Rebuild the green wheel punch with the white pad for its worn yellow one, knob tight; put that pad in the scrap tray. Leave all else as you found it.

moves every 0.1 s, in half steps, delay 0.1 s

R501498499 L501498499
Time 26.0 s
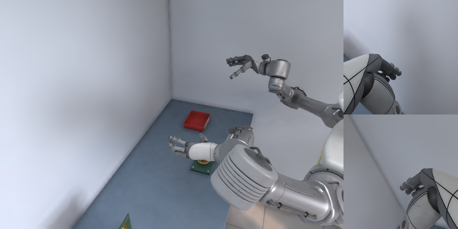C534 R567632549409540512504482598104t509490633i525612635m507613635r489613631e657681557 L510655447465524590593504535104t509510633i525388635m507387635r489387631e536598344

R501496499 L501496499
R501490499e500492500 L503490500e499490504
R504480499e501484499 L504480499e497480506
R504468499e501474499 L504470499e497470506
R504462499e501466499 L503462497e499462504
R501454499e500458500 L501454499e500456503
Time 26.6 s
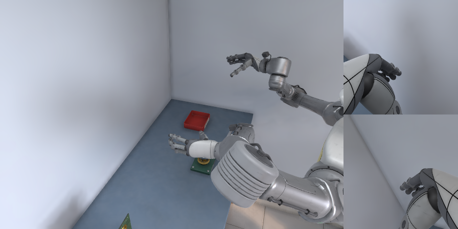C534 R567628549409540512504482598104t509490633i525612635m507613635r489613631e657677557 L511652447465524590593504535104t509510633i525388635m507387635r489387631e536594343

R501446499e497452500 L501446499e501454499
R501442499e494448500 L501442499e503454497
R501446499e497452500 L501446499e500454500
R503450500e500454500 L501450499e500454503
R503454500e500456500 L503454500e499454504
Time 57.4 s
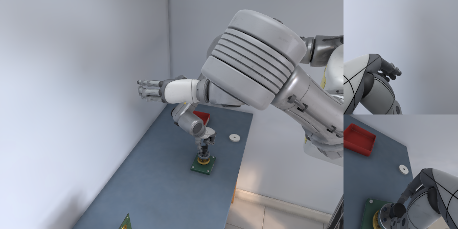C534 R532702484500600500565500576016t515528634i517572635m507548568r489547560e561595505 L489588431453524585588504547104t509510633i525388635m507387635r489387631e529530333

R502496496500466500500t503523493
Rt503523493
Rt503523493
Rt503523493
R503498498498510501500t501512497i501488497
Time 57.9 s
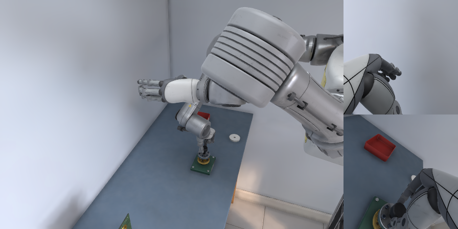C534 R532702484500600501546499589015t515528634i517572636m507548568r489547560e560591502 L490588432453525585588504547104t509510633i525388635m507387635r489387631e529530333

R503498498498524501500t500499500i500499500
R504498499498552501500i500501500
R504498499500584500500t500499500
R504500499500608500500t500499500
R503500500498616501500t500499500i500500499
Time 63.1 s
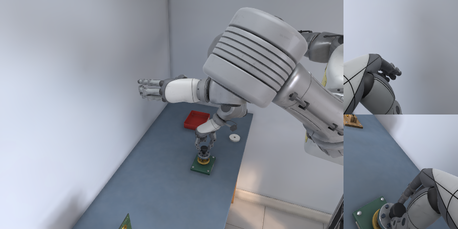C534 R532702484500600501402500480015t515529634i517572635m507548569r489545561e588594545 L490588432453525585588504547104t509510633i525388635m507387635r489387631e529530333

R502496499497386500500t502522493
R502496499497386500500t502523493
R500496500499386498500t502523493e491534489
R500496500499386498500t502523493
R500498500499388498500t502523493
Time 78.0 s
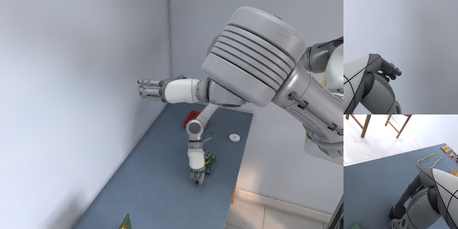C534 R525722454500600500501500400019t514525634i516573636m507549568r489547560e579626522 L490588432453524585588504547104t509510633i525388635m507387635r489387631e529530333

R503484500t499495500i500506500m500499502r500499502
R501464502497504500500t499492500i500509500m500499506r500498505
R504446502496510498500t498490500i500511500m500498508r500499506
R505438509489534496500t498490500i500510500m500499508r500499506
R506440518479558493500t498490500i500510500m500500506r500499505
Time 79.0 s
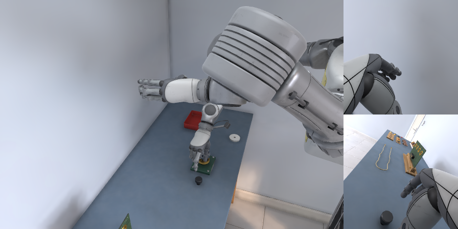C534 R527704461501597476437481425047t511507634i516595636m506547579r489544571e594618543 L490588432453524585588504547104t509510633i525388635m507387635r489387631e529530333

R520492545473576491500
R523492548473574491500
R525492549473576491500
R525492549474576490500e568524523
R524492547474574490500e562526515
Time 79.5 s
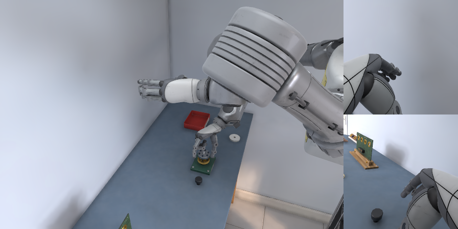C534 R531701471486589457403478486047t511507634i516595636m507547580r489544571e614623553 L490588432453524585588504547104t509510633i525388635m507387635r489387631e529530333

R521492547475574491500e559532507
R523494546475576491500e554538501
R521496540474576490500e545546493
R519500531474574490500e534554481
R514512527478566492500e523556474
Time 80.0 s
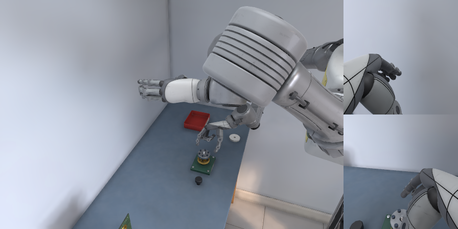C534 R535699483463581454415492553047t511507634i516595636m507547580r489544571e628631555 L490588432453525585588504547104t509510633i525388635m507387635r489387631e529530333

R509524524482556494500e515554470
R496542511489534496500e508556465
R486552495e508562458
R482548486e502552460
R486534485e493532472
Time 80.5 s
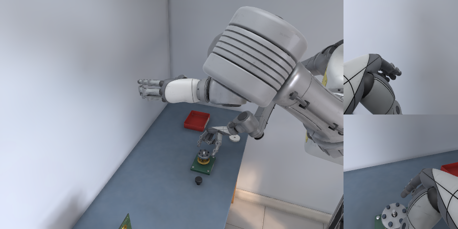C534 R534708486453578459437503577047t511507634i516595636m507547580r489544571e633645548 L490588432453525585588504547104t509510633i525388635m507387635r489387631e529530333

R493516491
R499506496
hold
hold
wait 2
R503500500
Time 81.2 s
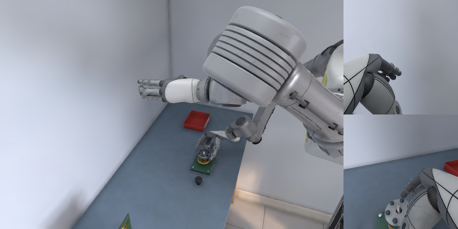C534 R532711485453578459436502577047t511507634i516595636m507547580r489544571e633649545 L490588432453524585588504547104t509510633i525388635m507387635r489387631e529530333

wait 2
R504498499
hold
R503498500
Rt500501500i500499500
Rt500503500i500497500
hold
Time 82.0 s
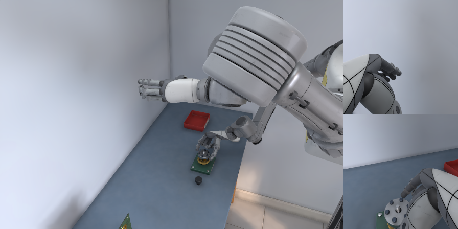C534 R533711485453578459436502577046t512508634i516594636m507547580r489544571e633649545 L490588432453524585588504547104t509510633i525388635m507387635r489387631e529530333

Ri500497500
Rt500502500i500497500
Rt500502500i500497500
Ri500496500
Rt500502500i500496500
Ri500496500
Ri500495500
Rt500501500i500494500
Rt500502500i500499500
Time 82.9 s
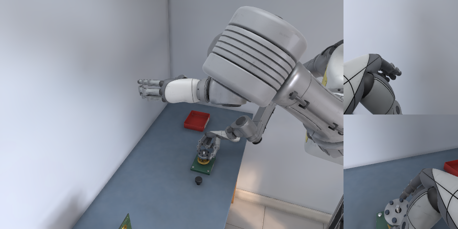C534 R533711485453578459436502577037t512513634i516585636m507547580r489544571e633649545 L490588432453524585588504547104t509510633i525388635m507387635r489387631e529530333

hold
Rt500499500i501497500
Rt500508499i501487498m500500499r500500499
Rt501517498i503478496m500500496r500500497
Rt501524496i503473493
Rt501523496i503474494m500500497r500500497
R503484498t501524496i502474494m500500497r500500497
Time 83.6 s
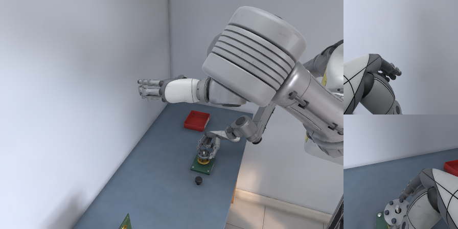C534 R533711485453578459437502577033t513515634i517582635m507547576r489544568e633649545 L490588432453525585588504547104t509510633i525388635m507387635r489387631e529530333

R503462498t502524496i503474494m500500497r500500497
R503438498t501523496m500500497r500500497e489472519
R504424499t501523496m500500497r500501497e486464524
R507430515501506502500t501523496m500500497r500501497e496466524
R515452542500512500500t501524496m500500497r500501497e516472523
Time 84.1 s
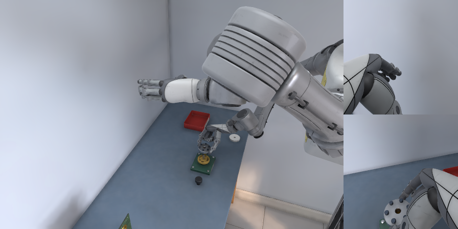C534 R533700485452578459437502577033t513515634i517582636m507547572r489544564e632645548 L490588432453524585588504547104t509510633i525388635m507387635r489387631e529530333

R521484570500516500500t501524496m500500497r500501498e536478523
R527518586500516500500t501525496m500501498r500501498e549486520
R529542592500518500500t501525496m500501498r500501499e554496514
R529552592500518500500t501525496m500501499r500501499e563514499
R524562580501516502500t501525496e560530486
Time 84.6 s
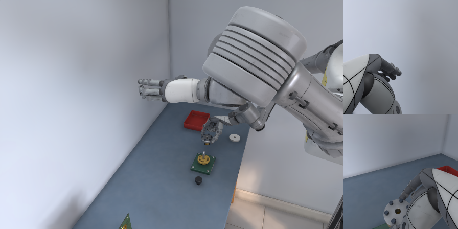C534 R538702504447578466449502586034t513514634i517581636m507548568r489546560e641640553 L490588432453525585588504547104t509510633i525388635m507387635r489387631e529530333

R521574560501510502500t501525496e553546471
R514574535t502525496e538552465
R507558515t502525496
R502534503t502525496
R502512499t502525496
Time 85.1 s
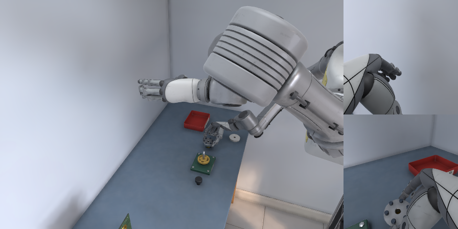C534 R541719516445578470453502588034t513514634i517581636m507548568r489546560e653650547 L490588432453525585588504547104t509510633i525388635m507387635r489387631e529530333

Rt502525496
Rt502525496
Rt502525496
Rt502525496
Rt502525496
Rt502525496
R502496499t502525496
Rt502525496
Rt502525496
Rt502525496
Rt502525496
R502500499t502525496
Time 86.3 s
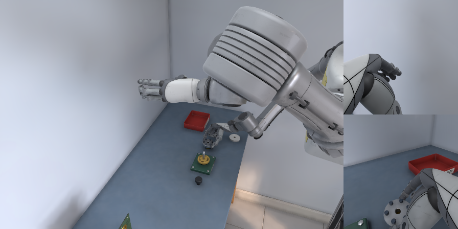C534 R541720515445578470454502589034t513514634i517581636m507548568r489546560e653651546 L490588432453525585588504547104t509510633i525388635m507387635r489387631e529530333

R502504499t502525496
R502508499t502525496
R503506500t502525496e504512489
R502496499t503525496e497500500
R503496498t503524496
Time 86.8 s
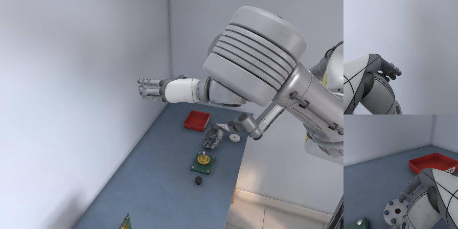C534 R541721515445578470454502589034t513515634i517581636m507548568r489546560e654653545 L490588432453524585588504547104t509510633i525388635m507387635r489387631e529530333

Rt503525496
Rt503525496i502475494
Rt503525496
Rt503525496
Rt503524496i503476494
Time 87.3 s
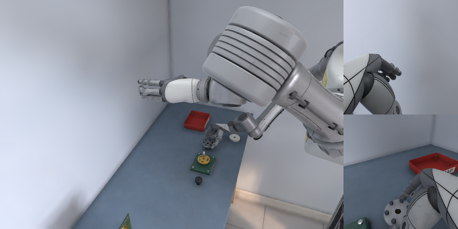C534 R541721515445578470454502589034t513514634i516581635m507548568r489546560e653652545 L490588432453525585588504547104t509510633i525388635m507387635r489387631e529530333

R503500500t501511499i501488498
Rt500499500i501500500
Ri500501500
Rt500499500
R502500499t500499500i499500500
Rt500498500
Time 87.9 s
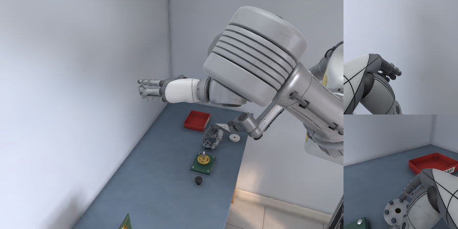C534 R541721516445578470454502589037t512513634i516584636m507548568r489546560e653652545 L490588432453525585588504547104t509510633i525388635m507387635r489387631e529530333

R502496499t499495500i500505500m500500501r500499501
R502490499t499493500i501511500m500499506r500498505
R502474499r500499506
R502454499t500498500i500506500m500500506r500499506
R500446480500494500500t500501500m500500506r500499506e490476520
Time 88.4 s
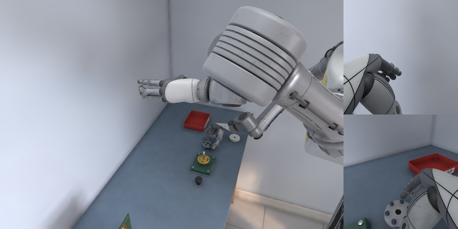C534 R541719515445578470454502589048t511506634i517594636m507547572r489545564e654651546 L490588432453525585588504547104t509510633i525388635m507387635r489387631e529530333

R495452448499486498500m500500506r500499505e478482514
R491466423499480498500e468496502
R487478406498478501500e464508490
R486496404498480501500e458520479
R481510408499482498500e455528472
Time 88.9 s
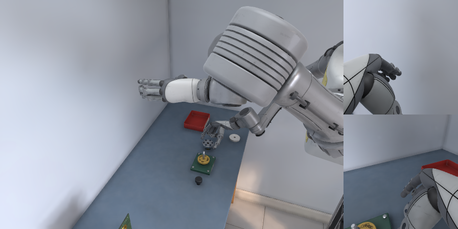C534 R539710502449578463443502582048t511507634i516595636m507547580r489544571e649649548 L490588432453524585588504547104t509510633i525388635m507387635r489387631e529530333

R480526429499488498500e460530468
R478534456e470528468
R481536476e479524473
R486530485e483518478
R493520491
